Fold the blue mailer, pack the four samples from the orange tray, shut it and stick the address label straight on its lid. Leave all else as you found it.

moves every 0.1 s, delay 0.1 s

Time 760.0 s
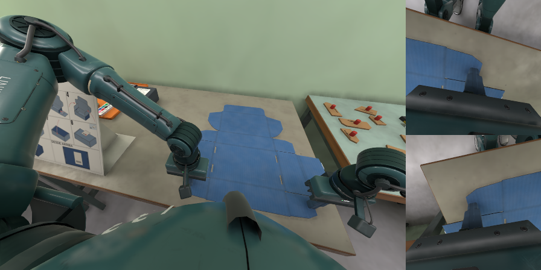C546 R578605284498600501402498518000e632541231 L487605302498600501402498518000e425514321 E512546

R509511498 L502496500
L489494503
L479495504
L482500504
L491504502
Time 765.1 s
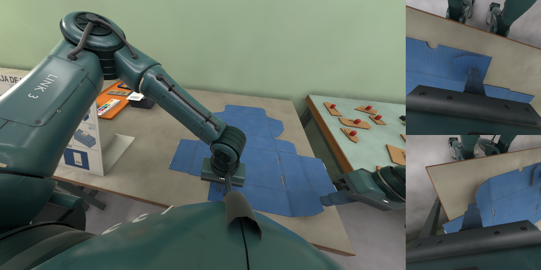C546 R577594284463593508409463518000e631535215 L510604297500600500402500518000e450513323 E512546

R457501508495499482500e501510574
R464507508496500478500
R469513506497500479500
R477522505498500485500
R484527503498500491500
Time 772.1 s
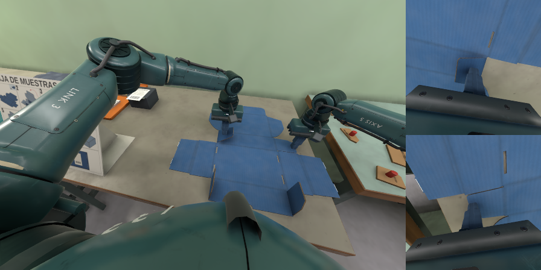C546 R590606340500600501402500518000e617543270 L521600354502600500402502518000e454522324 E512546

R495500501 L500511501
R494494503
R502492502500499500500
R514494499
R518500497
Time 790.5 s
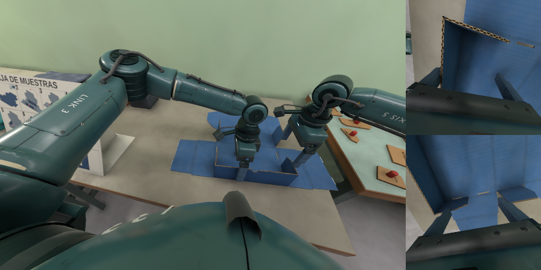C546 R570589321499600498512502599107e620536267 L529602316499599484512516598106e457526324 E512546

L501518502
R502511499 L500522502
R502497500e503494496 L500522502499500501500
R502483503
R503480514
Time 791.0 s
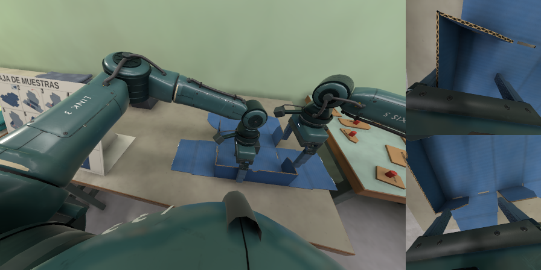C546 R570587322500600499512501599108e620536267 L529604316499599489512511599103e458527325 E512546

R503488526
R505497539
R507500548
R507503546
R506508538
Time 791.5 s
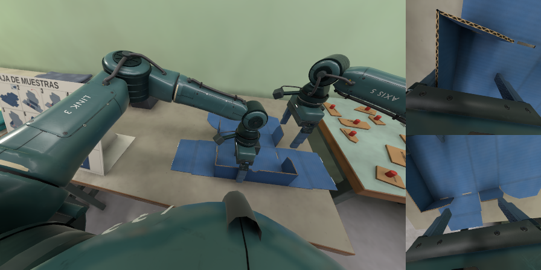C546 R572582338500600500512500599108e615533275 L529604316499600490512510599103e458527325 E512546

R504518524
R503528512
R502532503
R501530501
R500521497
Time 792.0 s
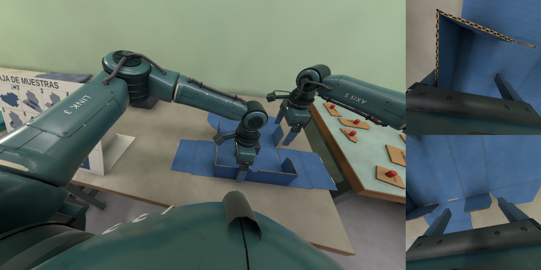C546 R573592345500600500512500599108e609537281 L529604316499600490512510599104e458527325 E512546

R500511493
R500504492
R500501493
R500498493498500500500
R499495492497500501500
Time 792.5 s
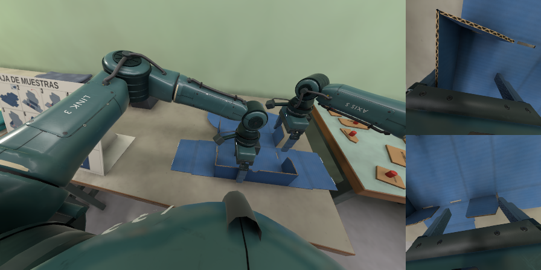C546 R573595342500600502512498599109e612539278 L529604316499600490511510599103e458527324 E512546

R499494491496500501500
R499495489495500501500
R499496488
R499496486494500501500
R498496484
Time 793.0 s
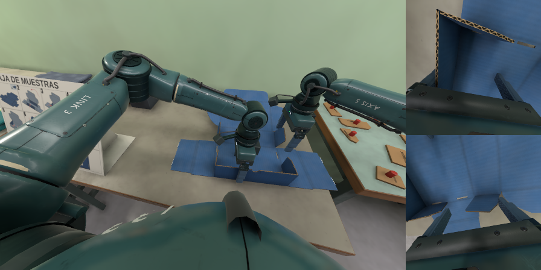C546 R572589337500600499513501599109e614536276 L529604316499600490511510599103e458527325 E512546

R498498484494499500500
R499502489
R501505494495500501500
R501506497
hold
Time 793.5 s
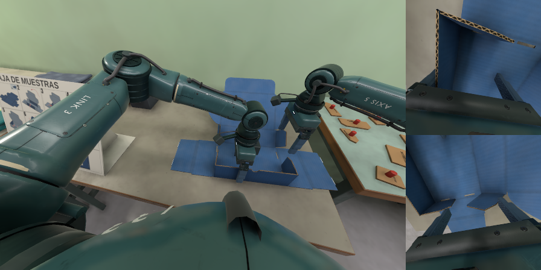C546 R572587333499600497512503599109e615536274 L529604316499600490511510599103e458527325 E512546

R500506497
R500505490494500500500
R499503482493500501500
R499505477
R498508476494500501500e507499491
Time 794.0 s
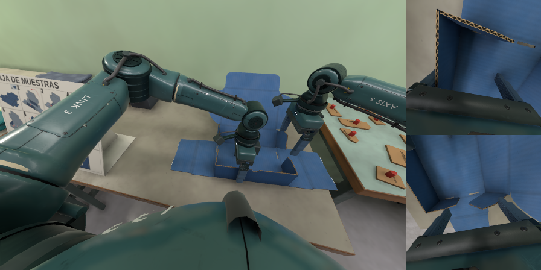C546 R571586329499600495513505599109e616535273 L529604316499600490511510599104e458527325 E512546

R498511476
R499514478494500500484
R499517484
R500519490496500501485
R501519496501500500500
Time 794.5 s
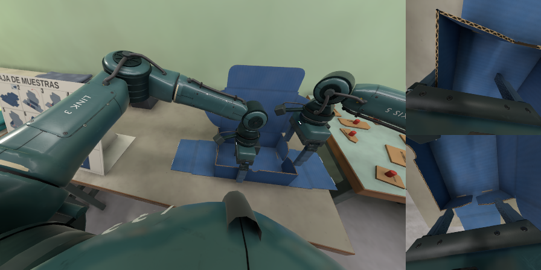C546 R570587320500600494513506599091e620535268 L529604317499600490511510599104e458527325 E512546

R502519500506500499496
R502517501
R502515500499500500500
hold
hold
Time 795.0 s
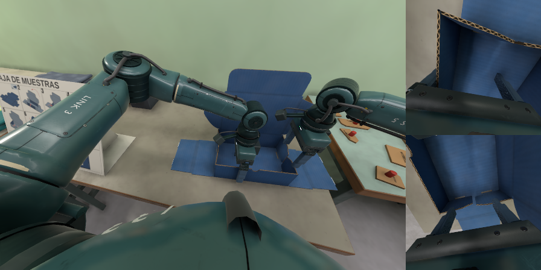C546 R570589319500600502513498599085e622536265 L529604317500600490511510599103e458527325 E512546

L500505501
L500490501494501501500
L500470501497501500500e495483499
L499454500502500500496
L496453500505497500500
L491461502505493500481
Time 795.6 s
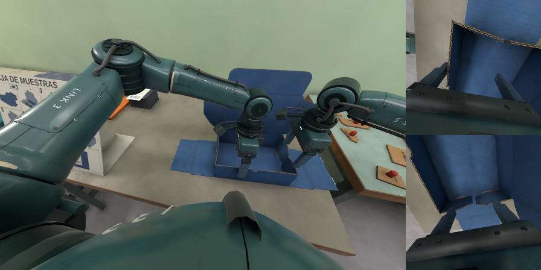C546 R570588318500600501513499599085e622535264 L529593316499599490512510599105e456520324 E512546

L483476505504487500500
L475490508502481501479e475484498
L471498509501478501500
L470500510501478501480
L470500510501477501500
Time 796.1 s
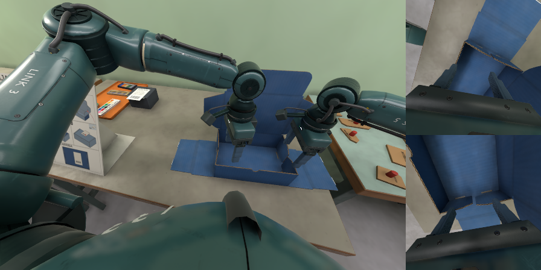C546 R570588318500600501513499599085e622535264 L518581318501600496486504599071e445510322 E512546

L470500510501477501480
L470500509501477501500
L469501510500477501479e470495494
L467502510500476501500e469495492
L465504511501474501481e468496491
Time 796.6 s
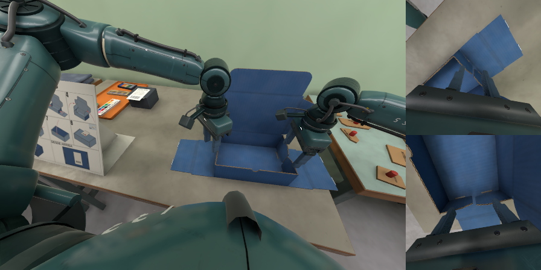C546 R570589318500600501513499599085e622536264 L502580323501600499447502585034e429508320 E512546

L463508512501472501500e466500490
L460511514500470501489e465503489
L458516515500468501500e464507488
L458521516500467501494e467510488
L461528515499469500500e471514489
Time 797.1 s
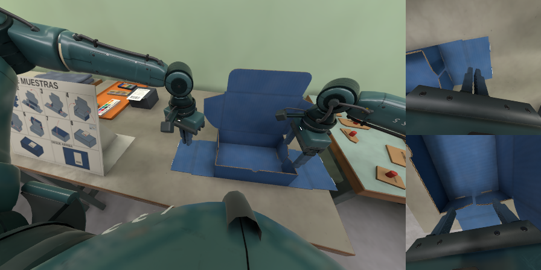C546 R570589318500600501513499599085e622536264 L482585329501600500412500547006e411508315 E512546

L467533513499474500500
L480537508500484501500
L493538504
L500532501e502522507
L501525501e500520505
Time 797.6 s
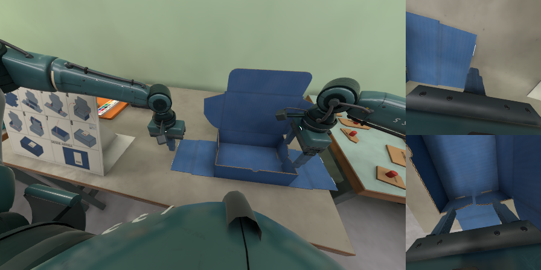C546 R570589318500600501513499599085e622536264 L468601333500600500401500512000e402516312 E512546

L501514501
hold
hold
R501515500 L502506502
L504505502
L505503502
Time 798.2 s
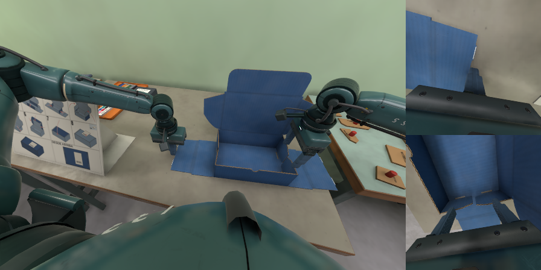C546 R570589319500600501513499599085e622536264 L468606334500600501401500512000e402521314 E512546

L506501502
L506497502499501498500
L505492502499501495500
L507484502498500485500
L511479501497500475500
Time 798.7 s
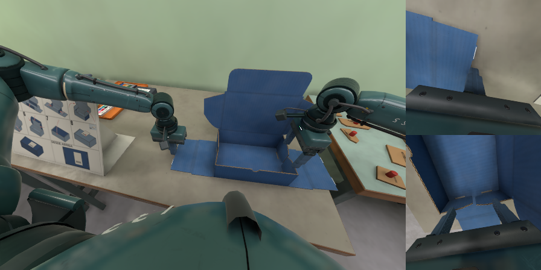C546 R570589318500600501513499599085e622536264 L468605333501600499401501512000e402521313 E512546

L517478499496500468500
L522478498496500467500
L530482497497500477500e488508490
L536488497499500490510e511497510
L535493498501501503506e525488522
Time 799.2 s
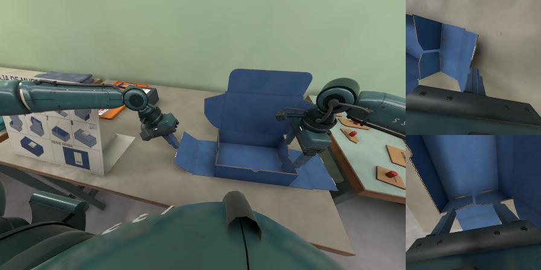C546 R570589318501600501513499599085e622536264 L475595333545589494411545510000e387527302 E512546

L529496499502501510513e535482526
L521492502502500512500
L517488505501500511524
L513486506501500507500
L514487505500500502521
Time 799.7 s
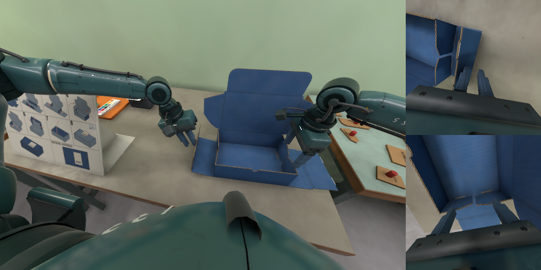C546 R570589318500600501513499599085e622536264 L487590332532595496406532512025e401519312 E512546

L513490505500500496500
L512494504499500491522
L510501503497499484500
L509506501496499477519
L510510500496500472500
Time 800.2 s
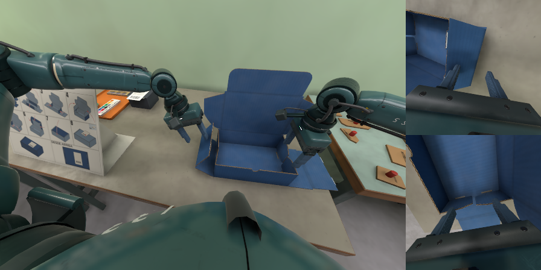C546 R570589318500600501513499599085e622536264 L493586334541591495410541512061e401520313 E512546

L513511500497500472494
L518507499497499479500
L523500498498499488482e503511504
L529494498500500498500e518494514
L532494497501500505487e528483520
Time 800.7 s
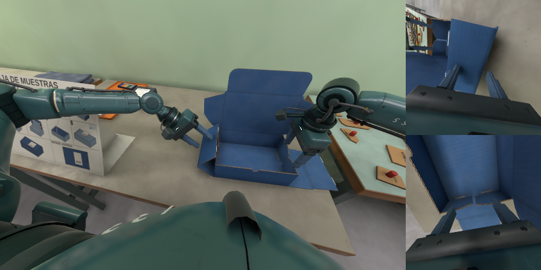C546 R570589318500600501513499599085e622536264 L500588333573567491433574508055e393534308 E512546

L531498497502500513500e540473524
L526505497504499520500e548463523
L516511499509497527500
R501515500499500500506 L507515500514495530500
R501514500 L502519501520493529500
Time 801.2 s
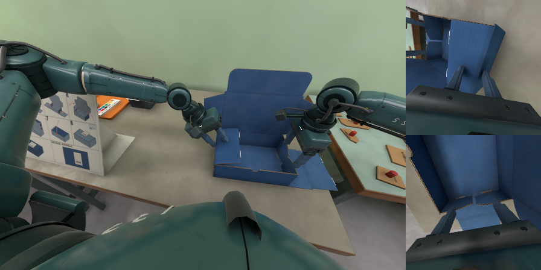C546 R570589318500600501513499599085e622536264 L513588331554584497416554511042e414519319 E512546

R501513500499500500511 L500523501524493526504
R501513500 L499527502526494523500
L498527502525496520495
R501513500 L497519502518498513500e548497496
L496510502510499507483
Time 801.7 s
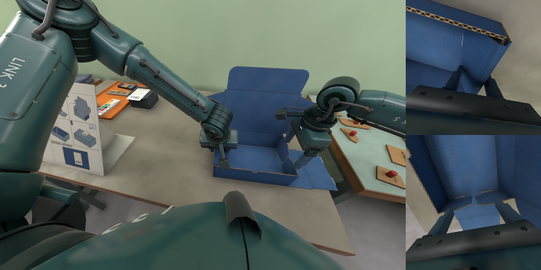C546 R570588318500600501513499599095e621535264 L513599331510590542401505513039e451504319 E512546

L494503502
L494501502500500501490
L493500502499500501490
L492500502499500501490
L494501502500499502490
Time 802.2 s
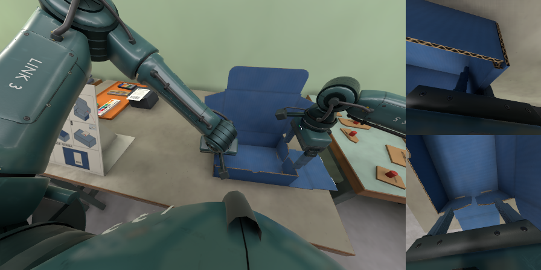C546 R569588319500600502513498599095e622535264 L511600331508588547401502513017e450503319 E512546

L496501501
L498501501500500502497
hold
hold
L499502501
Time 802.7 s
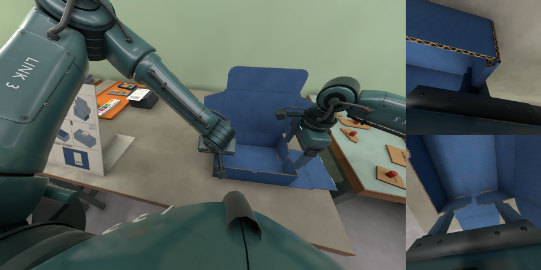C546 R569588319500600502513498599095e621535264 L510600332507588547401501513009e451503319 E512546

L499509501
L499516501
L499524501e503519507
L499527501e499527510
L499523501e497525509
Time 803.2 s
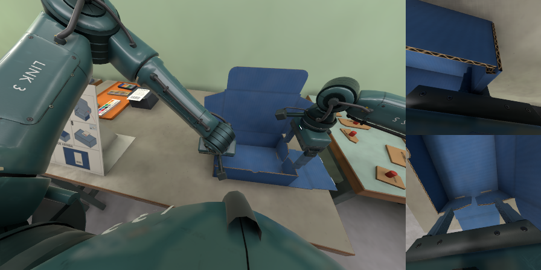C546 R570588319500600502513498599095e622535264 L510602332507588548401501513009e451505320 E512546

Le500519506
hold
hold
L499519502
L499519502501500500510
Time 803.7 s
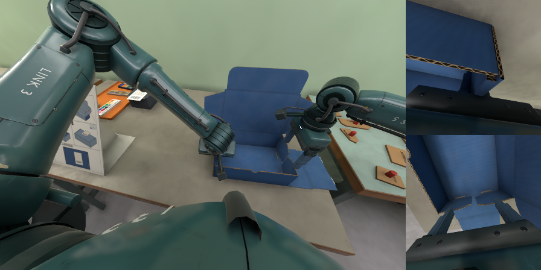C546 R570588319500600501513499599095e622535265 L510603332507589546401501513009e449509322 E512546

hold
R501512499 L499517502502500501516
R501502499 L499516503
R502490499499499500490 L500515503504500501506
R505481499499493500500 L498514504504500504500
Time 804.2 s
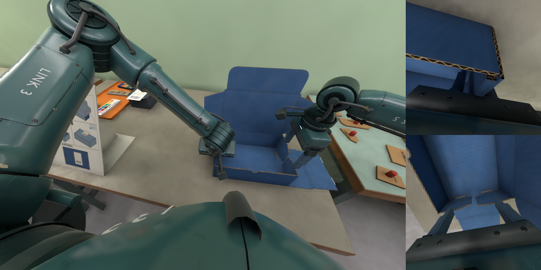C546 R570588318500600501513499599096e622535264 L510604331507590543401501513030e449509322 E512546

R510478498500486500479 L495513504505500509500
R514486497500480500500 L494512504506500512500
R516494496500476501480 L494511504505500511500
R517499495499475500500 L496511504505499507500
R518501495499475500480 L498510504504499504500
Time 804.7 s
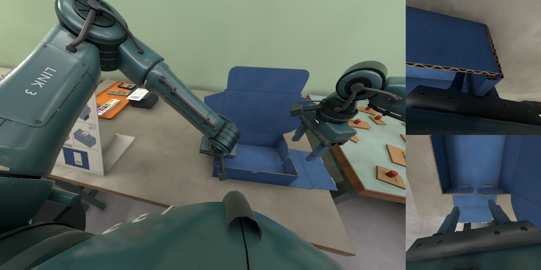C546 R575580316500600501486499599062e624533260 L508603331496589545402489514035e453508321 E512546

R518502495500474500500 Le513503499
R520503495500473500480 L499511503
R522504496500472500500 L499511503503499502500
R524506497499471500482
R528508498499470500500
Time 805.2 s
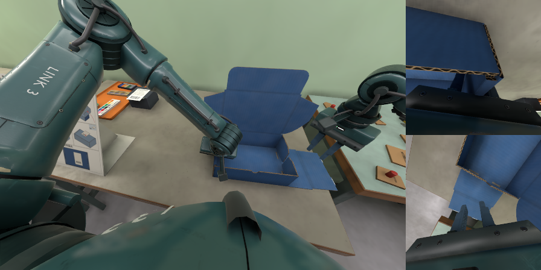C546 R584581313500600501442499582027e627534252 L508604331494588546402486513034e455507320 E512546

R533511498500469499490
R538515500500468500500
R542520502500467500494
R540526504500469500500
R537533503500473499500
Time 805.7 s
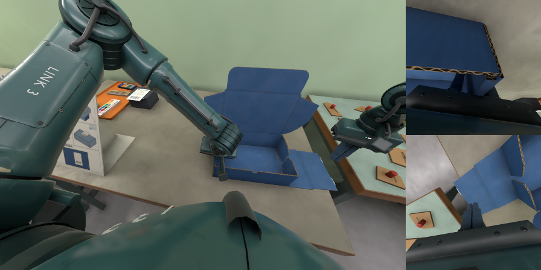C546 R602587313499600500408499538000e630536243 L508604331494588546402486513034e455507320 E512546

R525537502500482499500e501504496
R511538502500492499500
R502533502
R500527501
R500516501
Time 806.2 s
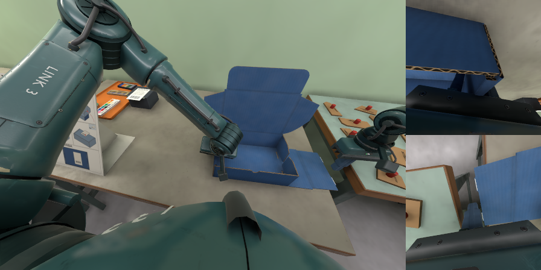C546 R612604313500600500401500512000e630539241 L508603331494588546402486513034e455507320 E512546

R500507501
hold
hold
R497501502
R494500502
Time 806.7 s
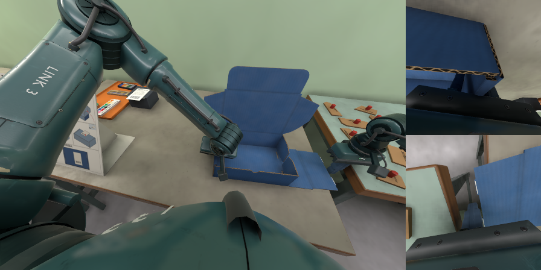C546 R612608313500600501401500513000e630540242 L508603331494588546402486513034e455507320 E512546

R492500503
R493500503
R496497502
R496492502500500503500
R494486502501499512500
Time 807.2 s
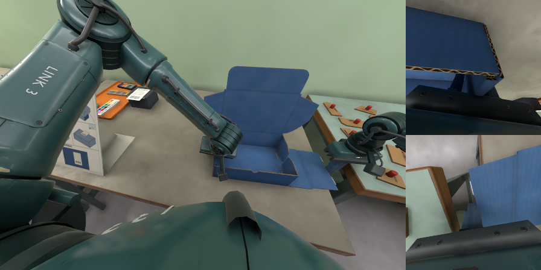C546 R610606314501600500401501513000e630540243 L508603331494588546402486513034e455507320 E512546

R492483502502499521500
R489481503504500528500
R484481503504500530500
R477483504504499526500
R470486505502499518500
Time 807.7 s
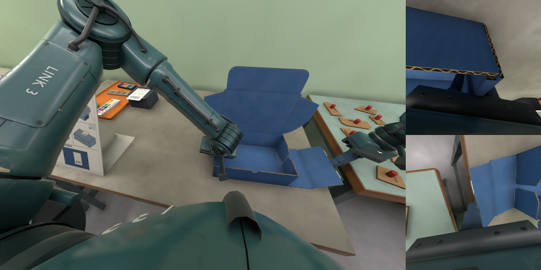C546 R606596314462592505408462512000e631539238 L508603331494588546402486513034e455507320 E512546

R467492506500499505500
R469497506499500493511
R477496506498500487500
R482492508498500488525
R487489509499500492500
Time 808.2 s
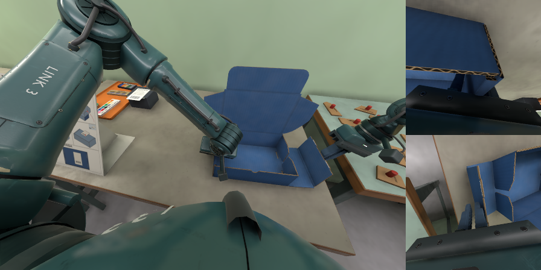C546 R592591317467594504407466512018e630539243 L508603331494588546402486513034e455507320 E512546

R490488508500500495522
R490489508500500499500e498494509
R489491507500500503520
R491496506501500510500
R493502505502500516520
